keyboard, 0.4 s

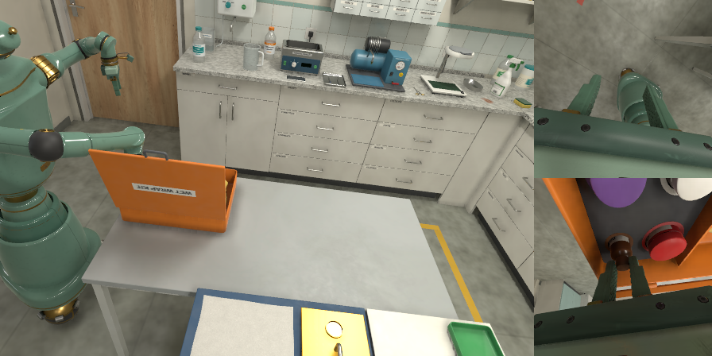R -401 863 928, 6 87 -49, 99 -1 10, 19. L -614 700 1458, 8 100 3, 29 0 -96, 61. Base. Camera 941, 7 62 79, 99 -11 0

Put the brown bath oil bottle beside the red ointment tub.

R> z10
